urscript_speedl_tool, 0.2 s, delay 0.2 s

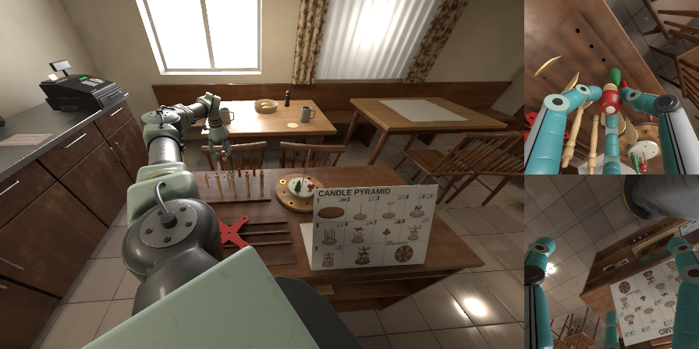R 434 276 -45, 1 100 0, -56 1 83, 142, tips 0 -82 147, 71 41 147, -71 41 147. L -185 491 712, 7 100 3, 9 -4 99, 26, tips 0 19 147, 19 -11 147, -19 -11 146. Base. Head 56 41. Camera 671, 1 66 75, 100 -1 0

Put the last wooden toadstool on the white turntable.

speedl(in_tool([-0.024, -0.013, 0.010, -0.01, 0.01, 0.00]), a=5) # right
rq_move(0) # right
set_thumb([0.000, 0.000, 0.000]) # right
set_index([0.000, 0.000, 0.000]) # right
set_middle([0.000, 0.000, 0.000]) # right
speedl(in_tool([-0.022, 0.003, -0.001, 0.01, 0.02, 0.00]), a=5) # left
rq_move(234) # left
set_thumb([0.000, 0.000, 0.000]) # left
set_index([0.000, 0.000, 0.000]) # left
set_middle([0.000, 0.000, 0.000]) # left
set_base([0.113, -0.067, -0.01])
set_head([0.00, 0.00])
